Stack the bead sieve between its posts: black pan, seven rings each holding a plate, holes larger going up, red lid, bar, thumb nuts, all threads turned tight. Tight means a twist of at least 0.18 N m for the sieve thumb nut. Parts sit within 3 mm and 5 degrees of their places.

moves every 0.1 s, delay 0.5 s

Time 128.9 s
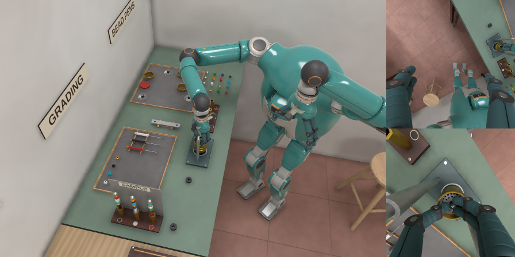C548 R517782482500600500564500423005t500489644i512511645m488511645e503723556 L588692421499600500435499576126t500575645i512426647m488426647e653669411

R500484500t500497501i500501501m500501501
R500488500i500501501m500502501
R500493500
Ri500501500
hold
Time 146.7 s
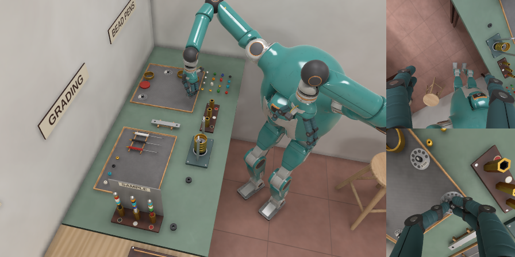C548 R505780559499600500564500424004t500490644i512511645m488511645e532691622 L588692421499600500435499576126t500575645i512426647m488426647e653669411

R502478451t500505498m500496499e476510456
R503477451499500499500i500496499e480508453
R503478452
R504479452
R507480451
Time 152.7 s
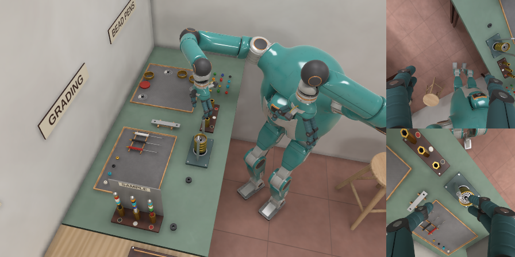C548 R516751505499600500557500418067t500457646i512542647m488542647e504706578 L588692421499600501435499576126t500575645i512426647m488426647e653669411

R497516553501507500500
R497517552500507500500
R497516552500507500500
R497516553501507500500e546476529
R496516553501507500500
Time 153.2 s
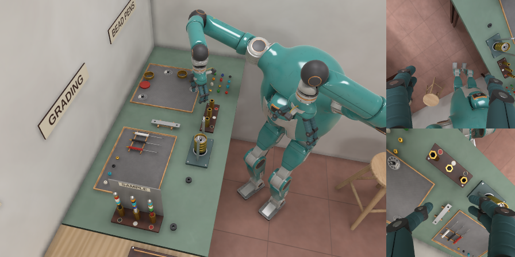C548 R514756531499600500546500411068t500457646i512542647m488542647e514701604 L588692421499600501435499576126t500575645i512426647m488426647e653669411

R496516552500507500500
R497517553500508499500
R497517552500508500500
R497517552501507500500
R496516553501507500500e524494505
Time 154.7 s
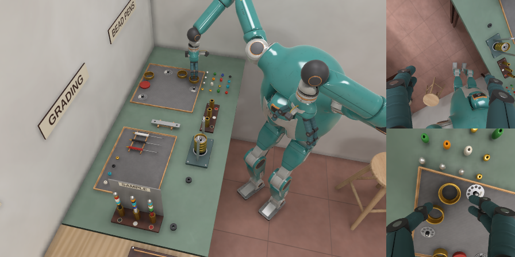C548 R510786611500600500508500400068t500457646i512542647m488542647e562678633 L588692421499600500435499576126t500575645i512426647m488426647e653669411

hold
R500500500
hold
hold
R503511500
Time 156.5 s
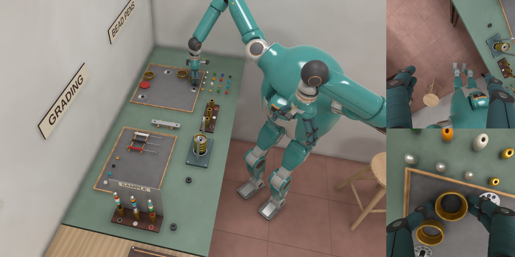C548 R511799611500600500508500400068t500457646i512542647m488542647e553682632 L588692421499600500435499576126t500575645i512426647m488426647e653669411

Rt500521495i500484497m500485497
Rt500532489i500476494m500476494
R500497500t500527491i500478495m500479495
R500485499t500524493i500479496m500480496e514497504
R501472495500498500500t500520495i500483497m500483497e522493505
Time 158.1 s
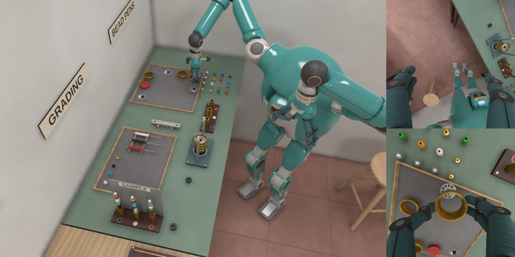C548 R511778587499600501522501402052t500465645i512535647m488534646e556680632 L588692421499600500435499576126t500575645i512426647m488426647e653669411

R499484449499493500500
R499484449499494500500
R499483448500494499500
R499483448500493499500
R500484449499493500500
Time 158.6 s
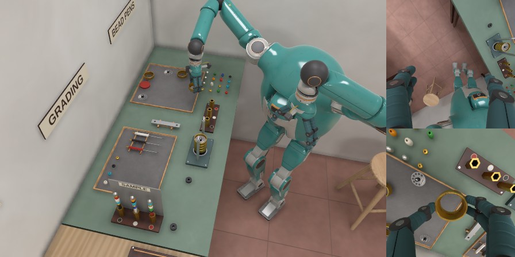C548 R511769556500600501535501406052t500465645i512535647m488534646e532691622 L588692421499600500435499576126t500575645i512426647m488426647e653669411

R500484449499493500500e475511449
R499484449500493500500e480505448
R500484449500493500500e485503446
R502484449499493500500
R507488449499494500500
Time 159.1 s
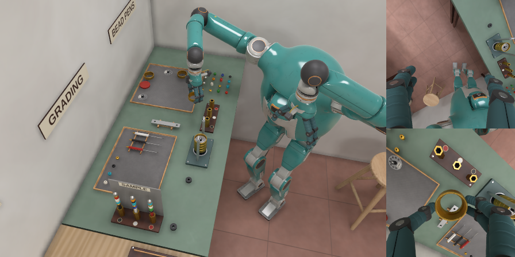C548 R510760530500600501546500411052t500465645i512535647m488534646e514701605 L588692421499600500435499576126t500575645i512426647m488426647e653669411

R510492450500494500500
R515505456500494500500
R518520466499496500500
R512531480499498501500
R504534492
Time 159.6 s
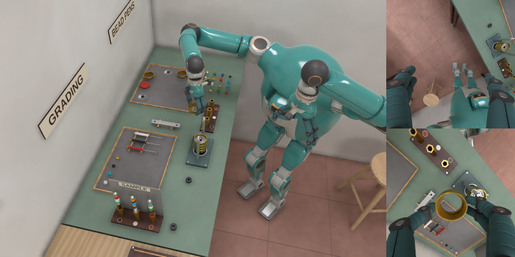C548 R510751502500600500557500418052t500465645i512535647m488534646e504705576 L588691421499600500435499576126t500575645i512426647m488426647e653669411

R501529499
R500518500
R500509500
R501504500
hold
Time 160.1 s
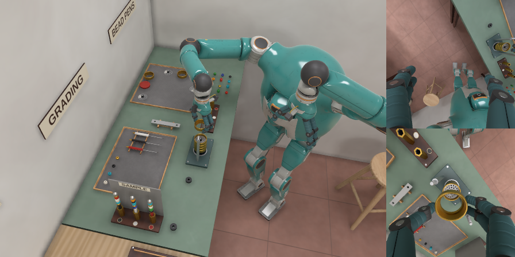C548 R517757482500600500564500423052t500465645i512535647m488534646e504710555 L588692421499600500435499576126t500575645i512426647m488426647e653669411

hold
hold
R499507501
R499515501e499504502
R500517501
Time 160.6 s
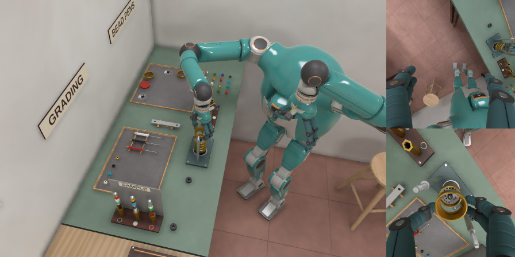C548 R518767481500600500564500423052t500465645i512535647m488534646e504715555 L588692421499600500435499576126t500575645i512426647m488426647e653669411

R500513500
R500510500
R500508500
hold
R500501500
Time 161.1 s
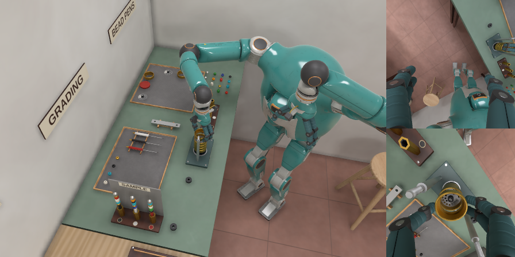C548 R517771482500600500564500423052t500465645i512535647m488534646e503716555 L588692421499600501435499576126t500575645i512426647m488426647e653669411

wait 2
Rt500507499i500494499m500495499
Rt500500501i500500501m500500501
Rt500499500i500501500m500501500
Rt500498500i500503500m500503500
Rt500497500i500504500m500504500
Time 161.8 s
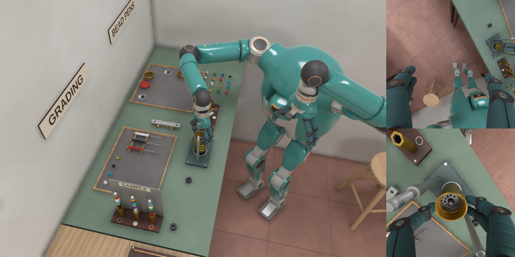C548 R517775482499600500564500423055t500464646i512536647m488536647e503718556 L588692421499600500435499576126t500575645i512426647m488426647e653669411

Rt500496500
Ri500502500
hold
R500496500
R500490500m500501500
R500485500
R500485500
R500488500
R500491500
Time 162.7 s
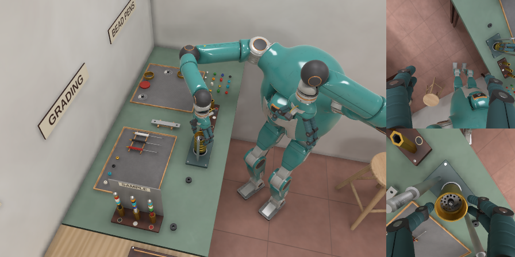C548 R517775482500600500564500423063t500459645i512540647m488539647e503718556 L588692421499600500435499576126t500575645i512426647m488426647e653669411

R500495500
R500498500
hold
hold
R500486500t500504500i500496500m500496500
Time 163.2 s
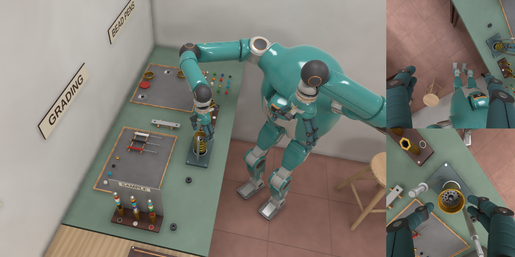C548 R517768482500600500564500423063t500459645i512540647m488540647e503715555 L588692421499600500435499576126t500575645i512426647m488426647e653669411

R499470501t500512500i500488500m500488500
R494460507t500512500i500488500m500488500
R488462516t500512500i500488500m500488500
R478478528t500512500i500488500m500488500e499487529
R470497537t500509498i500493498m500493498e499494539
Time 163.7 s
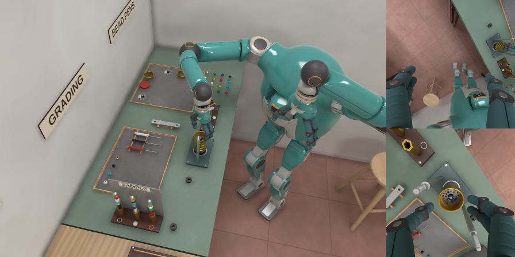C548 R517767482500600500564500423063t500459645i512540647m488540647e503715555 L588692421499600500435499576126t500575645i512426647m488426647e653669411

R467509541t500502500i500497500m500497500e501499543
R467512540t500506499i500495499m500495499
R467514539t500517494i500487496m500487496
R467516540t500502500i500498500m500498500
R467515539t500495502
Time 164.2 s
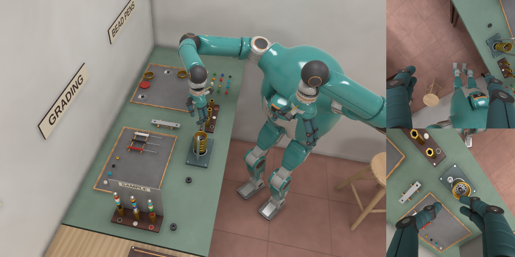C548 R510751490499600500564500423029t500477646i512523647m488523647e504707562 L588692421499600501435499576126t500575645i512426647m488426647e653669411

R468515539
R468515539
R467514539
R468514539
R468515539
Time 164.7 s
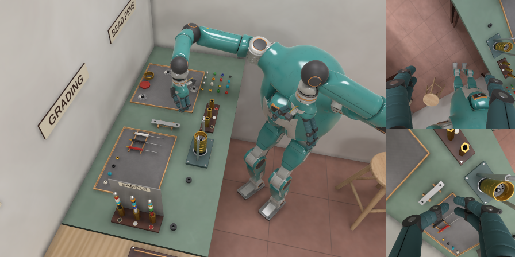C548 R492758512500600500564500423011t500487643i512515645m488515645e505707584 L588692421499600501435499576126t500575645i512426647m488426647e653669411

R468515539e507498515
R467515539e505497510
R468515539
R468514539
R468516539
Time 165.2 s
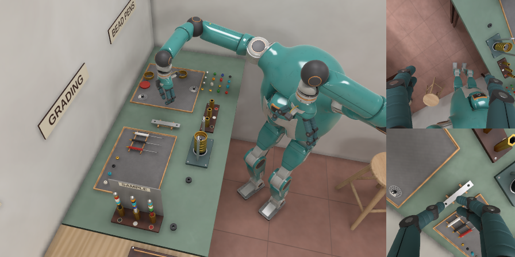C548 R474766534500600500564500423021t500480645i512518646m488519646e510707599 L588692421499600501435499576126t500575645i512426647m488426647e653669411

R468515539500500500500
R468516538
R469518536
R476522529
R484525521
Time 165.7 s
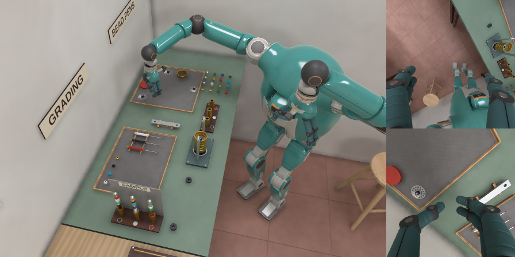C548 R456775555500600500564500423021t500480645i512518646m488519646e513708604 L588691421499600500435499576126t500575645i512426647m488426647e653669411

R491523511
R496517503
R499509500
hold
R501501500
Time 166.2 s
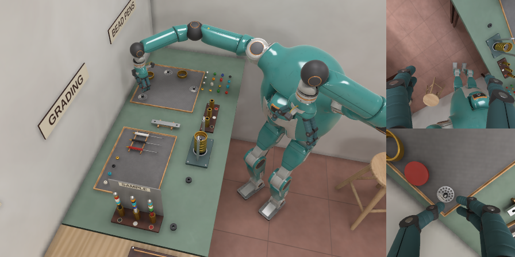C548 R441785574500600500564500423021t500480645i512518646m488519646e510714601 L588692421499600500435499576126t500575645i512426647m488426647e653669411

hold
hold
hold
R499510499
R499519498
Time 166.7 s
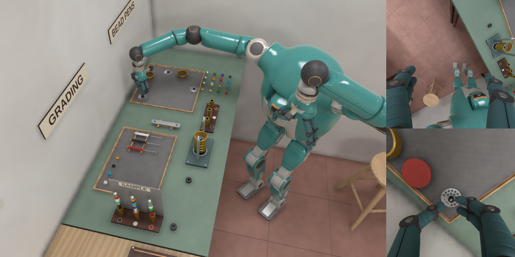C548 R439791576500600500564500423021t500480645i512518646m488519646e509719599 L588692421499600500435499576126t500575645i512426647m488426647e653669411

R500520498
R500514500
R500508500
hold
hold
hold
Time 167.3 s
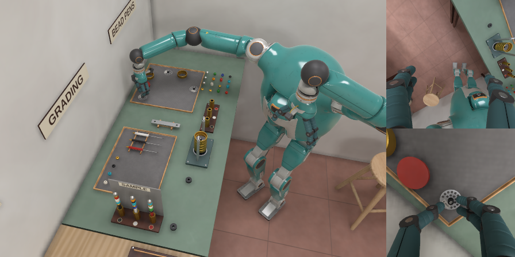C548 R439796575500600500564500423021t500480645i512518646m488519646e509722598 L588692421499600500435499576126t500575645i512426647m488426647e653669411

R500501500t500504500i500496500m500496500
hold
Rt500505500i500496500m500496500
Rt500504500i500496500m500496500
Rt500504500i500496500m500496500
Rt500504500i500496500m500496500
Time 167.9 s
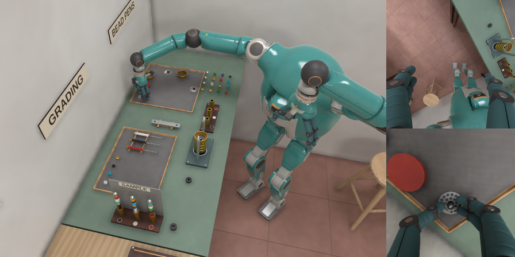C548 R439799575500600500564501423021t500480645i512518646m488519646e509723598 L588692421499600500435499576126t500575645i512426647m488426647e653669411

Rt500503499i500499499m500499499
Rt500505498i500497499m500497499
Rt500506497i500496498m500496498
hold
R500493499t500505498i500496499m500496499
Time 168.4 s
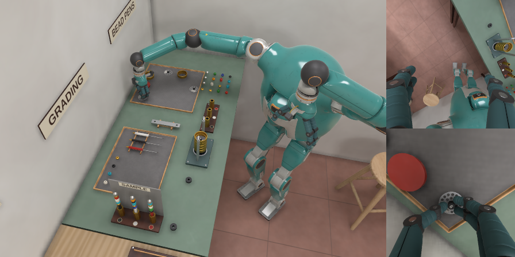C548 R439799575500600500564501423009t500486645i512512646m488512646e509723598 L588692421499600500435499576126t500575645i512426647m488426647e653669411

R501479498m500496499e501485503
R506467492i500497499
R516463482
R524467473
R529474466
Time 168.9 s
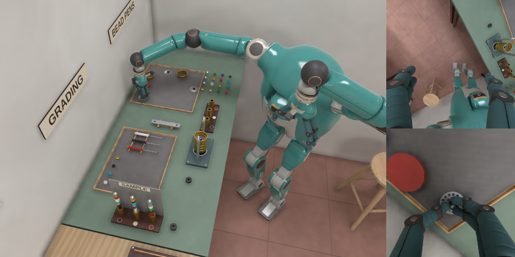C548 R439799575500600500564500423004t500489644i512510645m488511645e509723598 L588692421499600500435499576126t500575645i512426647m488426647e653669411

R531480462
R531483462
R532483461
R532483462
R531482462
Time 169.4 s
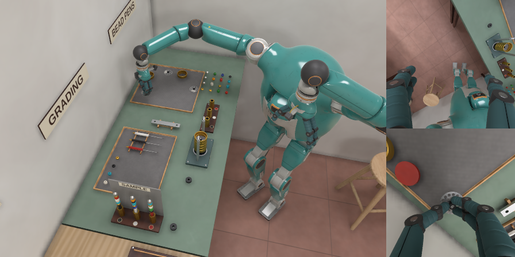C548 R447783566499600500564500423003t500489644i512509645m488510646e511713603 L588691421499600500435499576126t500575645i512426647m488426647e653669411

R532483461e495496489
R532483461e494496486
R532483461e493499484
R532483462e492500481
R532483462e491499476
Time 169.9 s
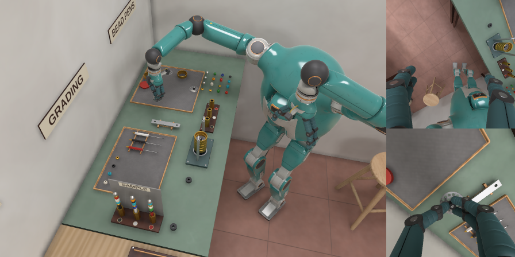C548 R466772543500600500564500423003t500489644i512509645m488510646e512708603 L588692421499600500435499576126t500575645i512426647m488426647e653669411

R532482461
R532483461
R532483462
R532483462
R532484461
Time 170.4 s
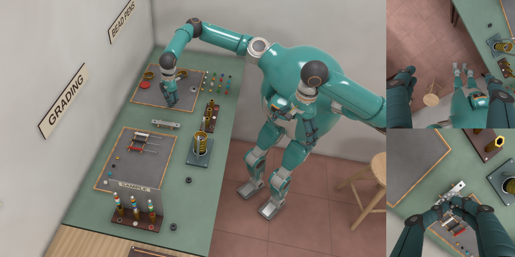C548 R482763524500600500564500423003t500489644i512509645m488510646e509707596 L588692421499600500435499576126t500575645i512426647m488426647e653669411

R532485461
R532489461
R532495461e501497458
R526507468e502501466
R516522480i500497499m500495498e501509480
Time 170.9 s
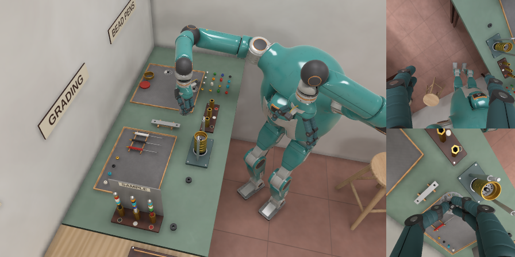C548 R500754503500600500564500423003t500489644i512509645m488510646e504707579 L588692421499600500435499576126t500575645i512426647m488426647e653669411

R507528491
R502524497
R500514500
R500506500
R500502500
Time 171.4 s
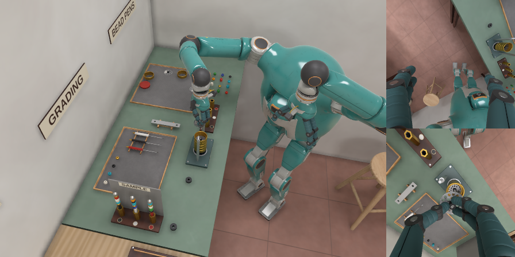C548 R516752483500600500564500423003t500489644i512509645m488510646e504707557 L588692421499600500435499576126t500575645i512426647m488426647e653669411

hold
hold
hold
R500509501
R500518501
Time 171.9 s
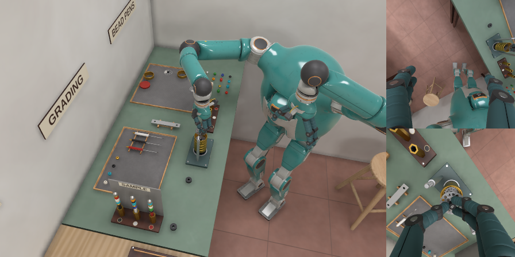C548 R517761482500600500564500423003t500489644i512509645m488510645e504711556 L588692421499600500435499576126t500575645i512426647m488426647e653669411

R501520500
R500517500
R500515500
R500513500
R500510500
R500507500
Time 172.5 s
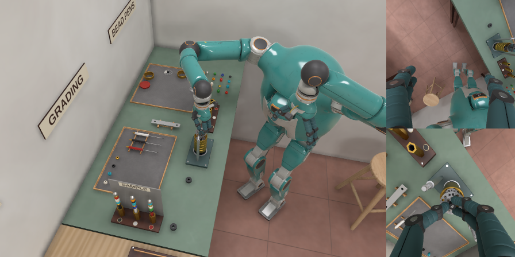C548 R517765482500600500564500423003t500489644i512509645m488510645e503713556 L588692421499600500435499576126t500575645i512426647m488426647e653669411

R500504500
hold
hold
Rt500502499i500498499m500498499
Rt500499500i500499500m500499500
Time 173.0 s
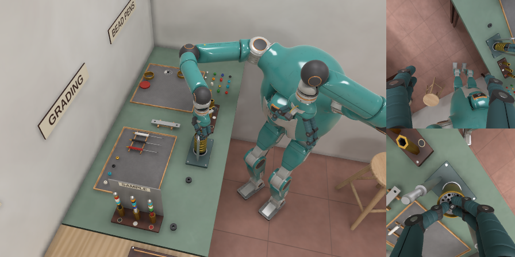C548 R517773482500600500564500423003t500489644i512509645m488510645e503718556 L588692421499600500435499576126t500575645i512426647m488426647e653669411

Rt500498500i500502500m500502500
Rt500498500i500503500m500503500
hold
Rm500502500
R500496500t500498501
R500488500m500502501
R500481500t500498500
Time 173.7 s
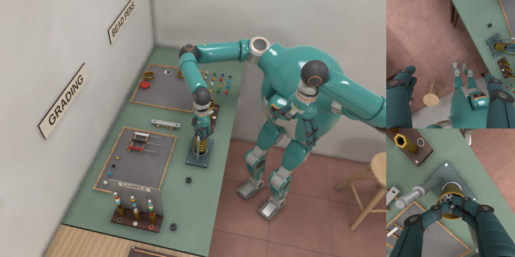C548 R517774482500600500564500423004t500488644i512509645m488510646e503718556 L588692421499600500435499576126t500575645i512426647m488426647e653669411

R501481500t500498501i500502501m500501501
R501484500i500503501m500501501
R500488500t500498501m500501500
R499493500m500501500
Rm500501500
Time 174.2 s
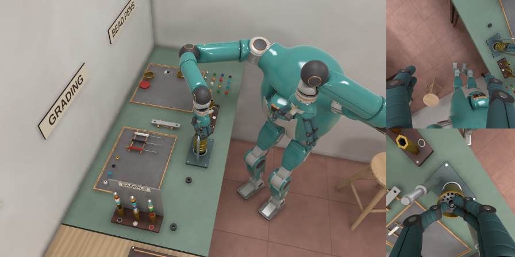C548 R517772482500600499564500423008t500487644i512512645m488513645e503717556 L588692421499600500435499576126t500575645i512426647m488426647e653669411

hold
hold
R500486501t500491500i500509500m500509500
R500471505t500483500i500518500m500517500e501482503
R497467519t500476500i500524500m500524500
